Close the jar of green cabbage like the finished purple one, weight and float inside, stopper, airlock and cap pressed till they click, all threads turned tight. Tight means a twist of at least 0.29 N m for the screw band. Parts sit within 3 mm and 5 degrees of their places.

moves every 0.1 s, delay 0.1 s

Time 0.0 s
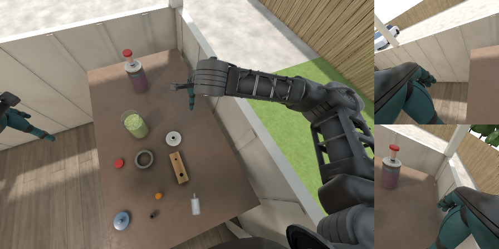C565 R505612335490599500498500600096t515488623i521606624m504606625r487607622e599586306 L393595292504599510585502447096t515512623i521394624m504394625r487393622e374572194 E478565

hold
R500498500 L500498500
R500494500e500494500 L500494500e500494500
R500488500e500487500 L500488500e500487500
R500482500e500482500 L500482500e500482500
R500477500e499480500 L500477500e500480501
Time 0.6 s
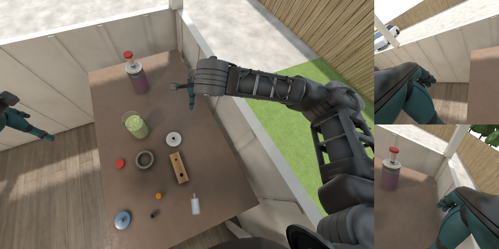C565 R508608337490599500500500600096t515488623i521606624m504606625r487607622e602582307 L396590296504599510584502446096t515512623i521394624m504394625r487393622e375568199 E478565

R500474500e499477501 L500474500e500478502
R500478500e500479500 L500478500e500480501
R500479500e500480500 L500479500e500480500
R500479500e500479500 L500479500e500478500
R500480500e500479500 L500480500e500479500
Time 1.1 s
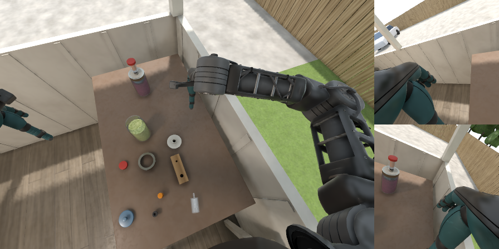C565 R502611331490599500498500600096t515488623i521606624m504606625r487607622e596587302 L390593288504599510585502447096t515512623i521394624m504394625r487393622e371573192 E478565

R500481500e500480500 L500481500e500480500
R500482500e500481500 L500482500e500481500
R500481500e500481500 L499481500e500481500
R500481500e500481500 L500481500e500481500
R500481500e500481500 L500481500e500481500
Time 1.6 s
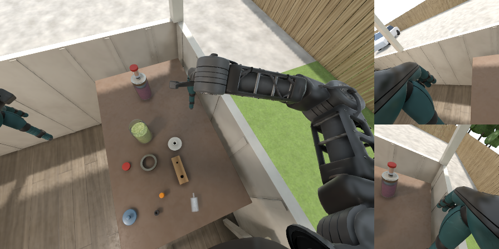C565 R504606332490599500499500600096t515488623i521606624m504606625r487607622e598580303 L392588290504599510585502447096t515512623i521394624m504394625r487393622e372567193 E478565

R500482500e500482500 L500482500e500481500
R500482500e500482500 L500482500e500482500
R500482500e500482500 L500482500e500482500
R500483500e500482500 L500482500e500482500
R500483500e500483500 L500483500e500483500
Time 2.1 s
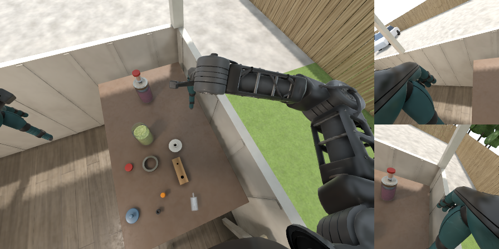C565 R503606334490599500499500600096t515488623i521606624m504606625r487607622e597582304 L392589292504599510584502446096t515512623i521394624m504394625r487393622e371569195 E478565

R500485500e500484499 L500486500e500484499
R500491500e501487499 L500491500e500486498
hold
hold
hold
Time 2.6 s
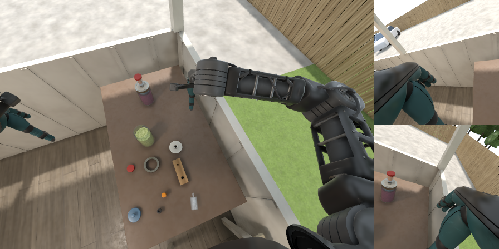C565 R501611335490599500498500600096t515488623i521606624m504606625r487607622e596585306 L390594292504599510585502447096t515512623i521394624m504394625r487393622e370571194 E478565

hold
hold
B501500502
B503500511
B508500524
B513500539
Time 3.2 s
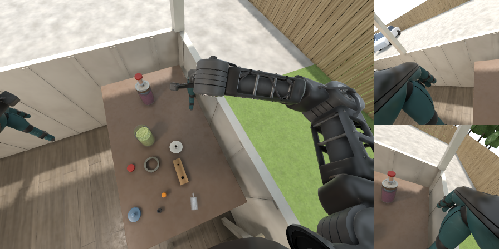C565 R500611335490599500497500600096t515488623i521606624m504606625r487607622e595585307 L389594291504599510585502448096t515512623i521394624m504394625r487393622e370571194 E478565

B517499551
B520498561
B522498568
B524496573
B524494574
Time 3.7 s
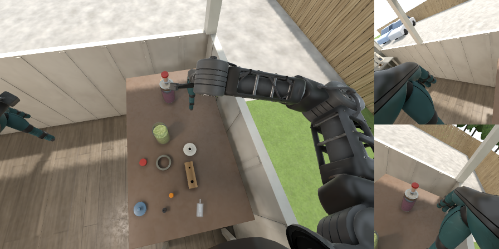C565 R498609337490599499496500600096t515488623i521606624m504606625r487607622e593583310 L387592292504599510586502449096t515512623i521394624m504394625r487393622e369569194 E478565

B522494571
B520494565
B517493557
B514493547
B510495534
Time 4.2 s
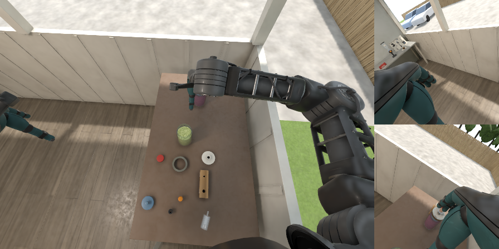C565 R504613336490599499495500600096t515488623i521606624m504606625r487607622e597587312 L393596290504599510586502449096t515512623i521394624m504394625r487393622e377573190 E478565

B505497519
hold
hold
hold
hold
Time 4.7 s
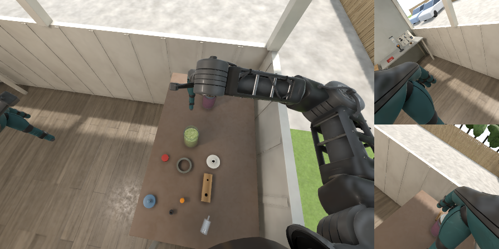C565 R505611333490599500499500600096t515488623i521606624m504606625r487607622e599585304 L393594291504599510584502446096t515512623i521394624m504394625r487393622e373571194 E478565

hold
E504500
E522501
E550502
E584504
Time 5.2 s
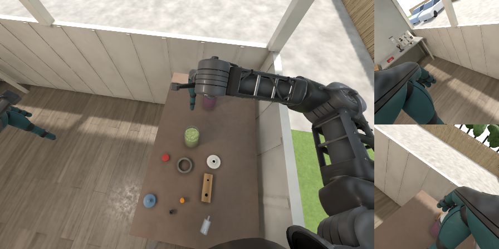C565 R506611333490599500500500600096t515488623i521606624m504606625r487607622e600585303 L394594292504599510584502446096t515512623i521394624m504394625r487393622e373571195 E480565

E614506
E637507
E650507
E652507
E642507
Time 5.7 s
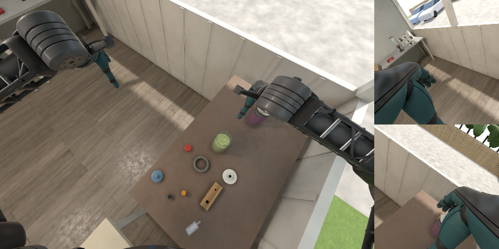C567 R556608320491599505549500587096t515488623i521606624m504606625r487607622e622582247 L438590340508599507546502411096t515512623i521394624m504394625r487393622e371568266 E514567

E622506
E594504
E559503
hold
hold
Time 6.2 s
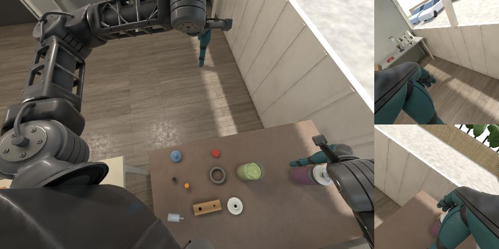C569 R590610266496599510593500537096t515488623i521606624m504606625r487607622e596584168 L511593356511599500480502402096t515512623i521394624m504394625r487393622e413570340 E549569

hold
hold
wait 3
Li499500500m500504500
Li498500500m500524497r500516501
Li496500500m501550480r500544493
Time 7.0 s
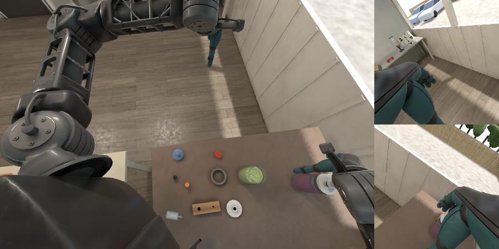C569 R596611258497599510596500530096t515488623i521606624m504606625r487607622e595585159 L524594353511599499473502404096t515512623i520394624m504397625r487394622e425571345 E552569

Li495500500m502553457r502561465
Lm502531458r503545448
Lm501510476r502517459
Lm500502493r501503483
Lm500501495r500501494
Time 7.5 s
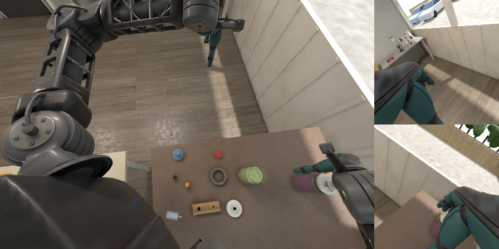C569 R596611258497599510596500530096t515488623i521606624m504606625r487607622e595585159 L524593353511599499473502404071t515512623i515396624m506455579r490460571e425571345 E552569

Rt500503501i500497501m500496500r500497500 Lt500497501i500503501r500500496
R499505498499498500500t500512501i500488501m500488500r500488500 L499505498500502500500t500488501i500512501
R497511495499495499500m500488500r500488500 L497511495501505501500t500489501i500512501
R493521490498491499500t500512500i500489500m500488500r500489500 L495521490501510502500t500488500i500510499
R491530486497487498500t500511500i500489500m500488500r500488500 L493531486501514502500t500489500i500510500
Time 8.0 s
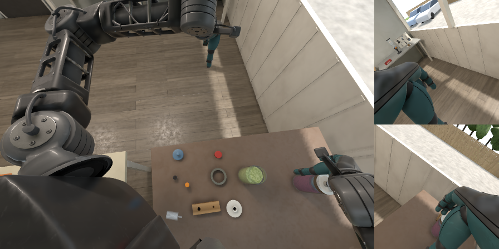C569 R595616256497600508593500537077t515501624i521592625m504593625r488593622e594586155 L523598351509600499465503406051t515499624i515410626m506456574r490460566e422572344 E552569

R488541481496483498500t500513500i500488500m500488500r500488500 L490542481502518503500t500488500i500511500
R486549478496480497500t500512500i500489500m500488500r500488500 L488549477503522504500t500488500i500512500
R485552476495478497500t500503500i500499500m500499500r500495500 L488552475503524504500t500489500i500511500
R484553476495477496500t501518498i500491499m500495499r500495500e488501466 L488553475503524503500t500490500i500505500
R485553476496478496500t500503500i500496500m500496500 L488553475503524503500t500501500i500503500
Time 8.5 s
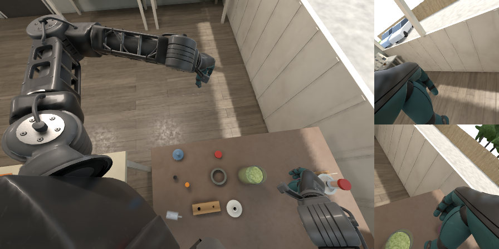C569 R588638245501600499576500565051t515514625i521580626m504581625r488579622e590590141 L517621340503600502434503425027t515483625i515426626m506456574r490460566e411574341 E552569

R484553475497478496500t500503500i500496500m500497500 L487553475503524503500t501485497i502519496m500500498r500500498
R484553475497478496500t499495500i500501500m500499500 L487553475503524502500t500499500i500502500m500501500r500500499
R484552476497478495500t500497500 L487553475504524501500t501482496i502515496m500500499r500500499
R485553476498478494500t500498500 L487553475504524501500t499504501i498492501m500500501r500500501
R485553475498477494500 L486552475504524501500
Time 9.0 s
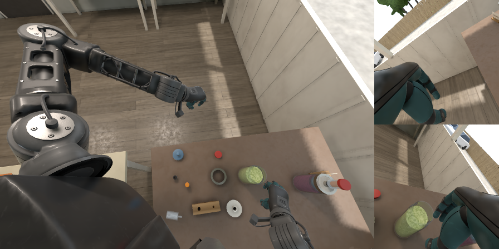C569 R580667232511599495543499590043t515518624i521576625m504576625r488576622e583591127 L510650327501600508408504461006t516469623i517440623m506456573r490460565e403577337 E552569

R484553474498477495500 L486551472505524501500i498490502
R484553475499478495500e494506494 L485550470505524500500
R485553475500478494500 L483548468504524500500e504512500
R485552476500478494500 L482546467504524500500
R486547477500480495500 L482545467505524499500
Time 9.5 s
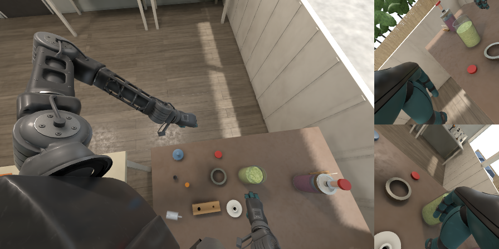C569 R572696218523597501501499600043t515518624i521576625m504576625r488576622e578595123 L502677311505599515400504506020t515478624i515429625m506456574r490460566e403583336 E552569

R488539480500484496500 L480546465504524499500
R491529485500488497500 L481545464504524498500
R495519491500492498500 L481544466504524498500
R498510495500496499500 L483540469503521498500
L486534474503518498500
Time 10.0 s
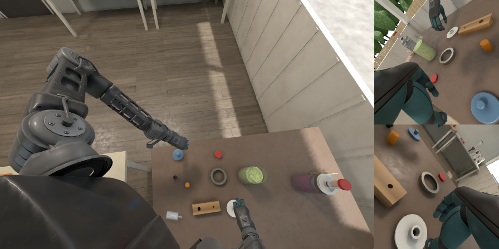C569 R567712210528596507477500597043t515518624i521576625m504576625r488576622e575601122 L492701293516597519413505550020t515478624i515429625m506456574r490460566e406595334 E552569

L489525481502513499500
L493516488501508499500
L497508494501504499500
hold
L500500501
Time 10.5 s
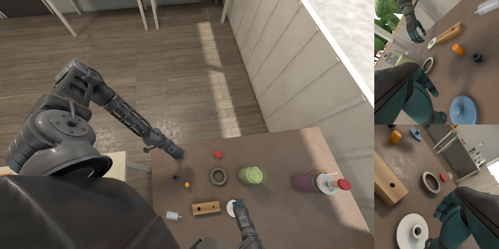C569 R567713210528596507476500597043t515518624i521576625m504576625r488576622e574602122 L488711285522596518424505564020t515478624i515429625m506456574r490460566e407603331 E552569

hold
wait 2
Ri500501500
Rt500494501i499507501m500492497r500497499
Rt500484502i497517502m501475482r501480489
Rt500476500i495524499m501472466r502466469
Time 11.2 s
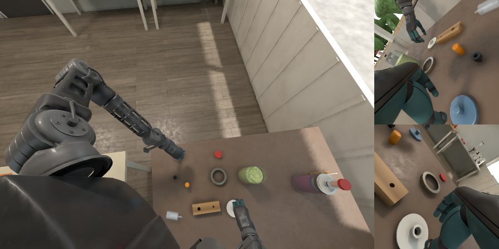C569 R567713210528596507476500597046t515514625i520581626m504570622r488573621e574602122 L488711285522596518424505564020t515478624i515429625m506456574r490460566e407603331 E552569

Rt500477498i495520497m501482461r502471453
Ri497512497m501492474r502486463
Rr501498479
Rm501498493r500500492
Rr500501496
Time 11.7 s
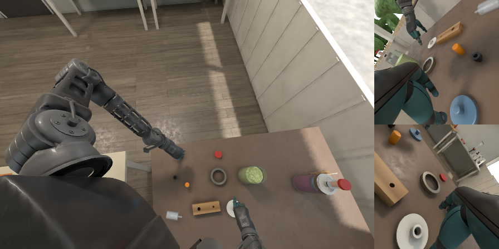C569 R567713210528596507476500597071t515488623i515605624m506544579r490540569e574602122 L488711285522596518424505564020t515478624i515429625m506456574r490460566e407603331 E552569

Rm500500497 L499501500
L498503500
L497506500
L496509499
L496511499
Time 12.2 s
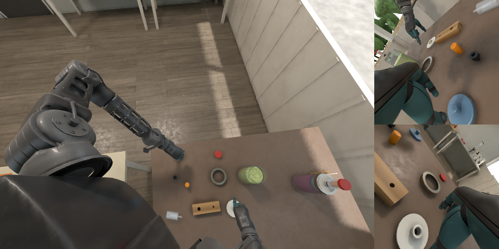C569 R567713210528596507476500597071t515488623i515605624m506543575r490540566e574602122 L487713286522596518424505564020t515478624i515429625m506456574r490460566e407603330 E552569

L496513500
L497514501
L498514500
L499512499499500501500
L500510500
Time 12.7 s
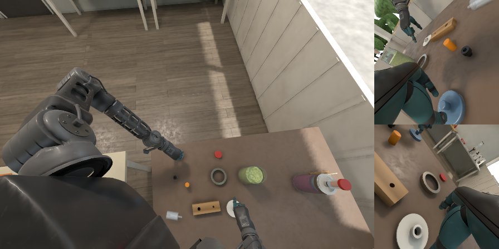C569 R567713210528596507476500597071t515488623i515605624m506543575r490540566e574602122 L485720285522596518424505564020t515478624i515429625m506456574r490460566e406608327 E552569

L501507501500500500500
L500505499
L500503500
hold
hold
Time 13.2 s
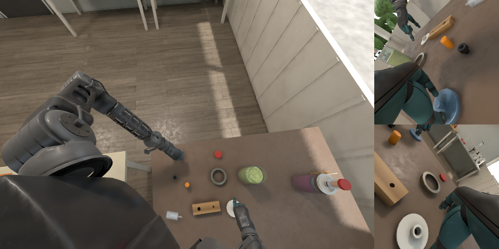C569 R567713210528596507476500597071t515488623i515605624m506543575r490540566e574602122 L485723285521596518424505564020t515478624i515429625m506456574r490460566e406611325 E552569

Lt500495500i500504500
Lt500494500i500505500
Lt500494500i500506500
Lt500495500i500506500
Lt500496500i500506500
Lt500496500i500506500
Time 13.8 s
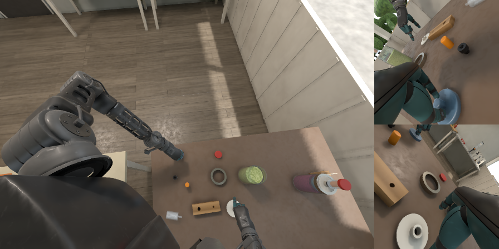C569 R567713210528596507476500597071t515488623i515605624m506543575r490540566e574602122 L485723285521596518424505564010t515471624i515435626m506456574r490460566e406611325 E552569

Lt500496500i500501500
Lt500499500i500504499
Lt501494498i502509497m500500499r500500499
Lt501489496i502515495m500500497r500500497
Lt502485495i503516495
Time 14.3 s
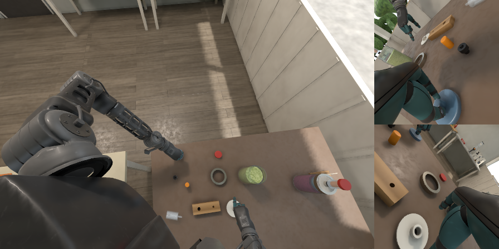C569 R567713210528596507476500597071t515488623i515605624m506543575r490540566e574602122 L485723285521596518424505564006t515469624i516440625m506456573r490460565e406611325 E552569

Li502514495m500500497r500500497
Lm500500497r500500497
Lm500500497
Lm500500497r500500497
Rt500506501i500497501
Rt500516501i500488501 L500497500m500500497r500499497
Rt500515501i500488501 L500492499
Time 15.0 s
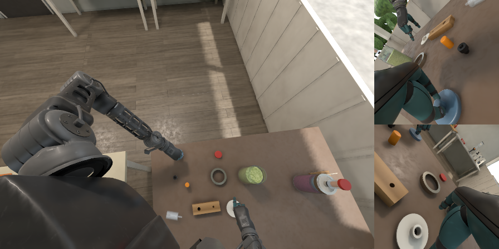C569 R567713210528596507476500597069t515490623i515604624m506543575r490540566e574602122 L485723285521596518424505564005t515468624i516440625m506456568r490460559e406611325 E552569

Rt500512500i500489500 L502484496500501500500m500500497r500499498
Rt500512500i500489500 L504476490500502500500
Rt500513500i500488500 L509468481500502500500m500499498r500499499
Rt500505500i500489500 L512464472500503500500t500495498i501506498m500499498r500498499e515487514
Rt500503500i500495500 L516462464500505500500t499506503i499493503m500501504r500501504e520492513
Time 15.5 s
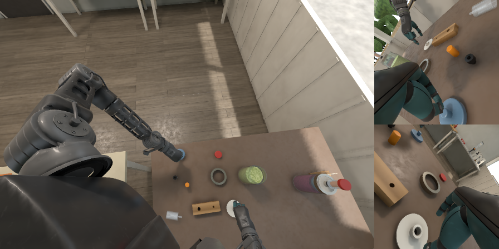C569 R567713210528596507476500597035t515513624i515583626m506543575r490540566e574602122 L487713281522596517425505566000t516460622i517449623m507456564r490458556e408605330 E552569

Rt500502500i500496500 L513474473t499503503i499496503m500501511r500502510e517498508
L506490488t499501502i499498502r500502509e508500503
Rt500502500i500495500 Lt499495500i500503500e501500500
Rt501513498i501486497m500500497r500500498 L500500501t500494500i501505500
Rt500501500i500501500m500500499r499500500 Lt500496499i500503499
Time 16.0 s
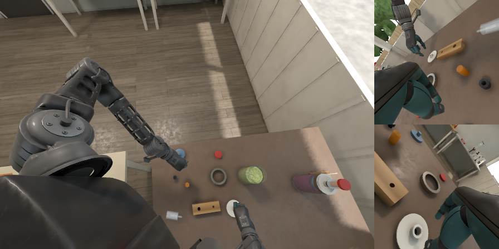C569 R567713210528596507476500597028t515517624i515575626m506543575r490540566e574602122 L492702270522596516428505569000t515462625i516445625m507456574r490460566e415604333 E552569

Rm500500501r500500501 L499501502t500500499i500500499
Rr500500501 L498503506500499500500t500508500i499493500
L496506513500498500500t500514500i498481501
L494510520500498500500t500515500i498480500
L492512525500498500500
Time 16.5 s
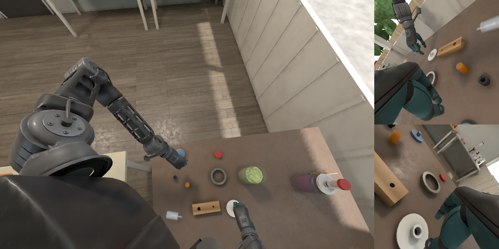C569 R567713210528596507476500597027t515518624i515576626m506543574r490540566e574602122 L491704273522596517427505568004t515467625i515441627m507456574r490460566e413603333 E552569

L493512526500497500500i500495499
L493510522500497500500
L495508516
L497505509500499500500
L499502504
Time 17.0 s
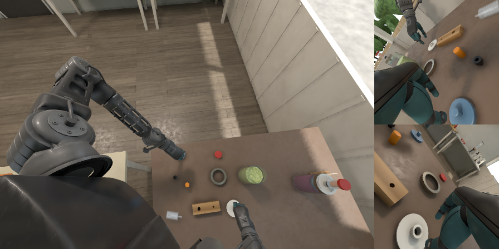C569 R567713210528596507476500597027t515518624i515576626m506543575r490540566e574602122 L488709285522596517424505565020t515477624i515429626m507456574r490460566e408601332 E552569

hold
hold
hold
L500503500
L501508500
L501514500
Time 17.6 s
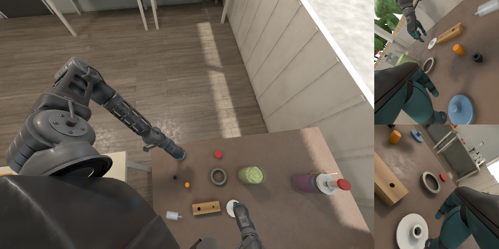C569 R567713210528596507476500597027t515518624i515576626m506543575r490540566e574602122 L488711286521596518424505565020t515478624i515429626m507456574r490460566e408602332 E552569

L501518499
L501519500
L501519500
L500516500
L500512499
